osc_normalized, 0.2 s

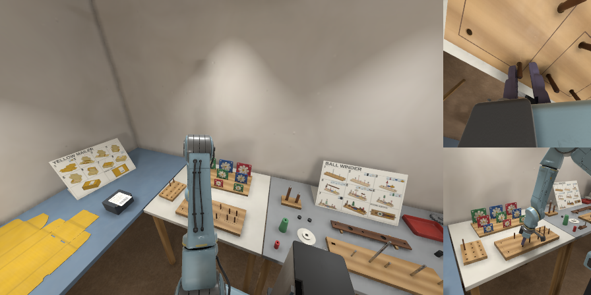R 316 -391 58, 19 -18 -97, -70 -71 0, 20. Base. Camera -29 99 817, 30 -82 -50, -94 -34 0

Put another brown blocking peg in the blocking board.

[0.006, 0.002, 0.087, 0.000, 0.000, 0.000, 0.46, 0.000, 0.000, 0.000]
